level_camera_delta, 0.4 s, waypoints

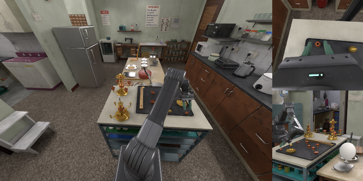R 455 619 537, 7 74 -67, -99 0 -11, 42. Base. Camera 679, 0 61 79, 100 0 0

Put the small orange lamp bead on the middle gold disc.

R504540486500500500500 B500500500
